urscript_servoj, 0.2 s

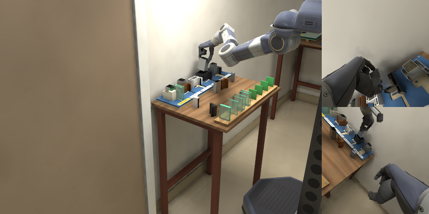R joints 100 88 -99 120 80 -46 7, 388 -339 179, -1 1 -100, 97 25 0, 25, tips 15 19 124, 15 75 126, 7 43 74, -10 40 66, -21 39 59. L joints -10 67 -61 49 14 -74 54, 661 -55 143, 11 14 -98, -99 0 -11, 27, tips 15 -17 124, 16 -74 125, 6 -45 63, -10 -43 56, -22 -41 51. Torso joints 648. Base. Camera -464 1627 880, 59 -66 -46, -76 -65 -3
servoj([1.7508, 1.5395, -1.7293, 2.0902, 1.3926, -0.8085, 0.1268]) # right
rq_move(189) # right
set_thumb([0.015, 0.019, 0.124]) # right
set_index([0.015, 0.075, 0.126]) # right
set_middle([0.007, 0.043, 0.074]) # right
set_ring([-0.010, 0.040, 0.066]) # right
set_little([-0.021, 0.039, 0.059]) # right
servoj([-0.1811, 1.1647, -1.0600, 0.8601, 0.2450, -1.2866, 0.9399]) # left
rq_move(184) # left
set_thumb([0.015, -0.017, 0.124]) # left
set_index([0.016, -0.074, 0.125]) # left
set_middle([0.006, -0.045, 0.063]) # left
set_ring([-0.010, -0.043, 0.056]) # left
set_little([-0.022, -0.041, 0.051]) # left
set_torso([0.648])
set_base([0.000, 0.000, 0.0000])

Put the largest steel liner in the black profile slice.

rq_move(188) # right
set_index([0.015, 0.075, 0.125]) # right
servoj([-0.1872, 1.1595, -1.0638, 0.8418, 0.2410, -1.2693, 0.9327]) # left
rq_move(224) # left
set_thumb([0.017, -0.044, 0.118]) # left
set_index([0.019, -0.048, 0.117]) # left
set_ring([-0.011, -0.043, 0.056]) # left
set_little([-0.021, -0.041, 0.051]) # left
set_base([0.000, 0.000, -0.0001])
